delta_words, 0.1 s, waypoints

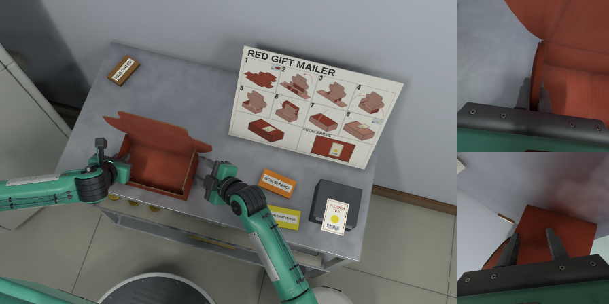R -73 1195 389, -63 52 58, -29 54 -79, 46. L -299 1234 441, 17 75 64, 96 1 -27, 9. Base. Camera 1263, 1 94 35, 100 -1 0

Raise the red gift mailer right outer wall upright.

R left 2 up 2 near 2 tipaway 6 ccw 2 tipright 4 L right 1 down 1 away 1 tipright 1 close 8 B500500500
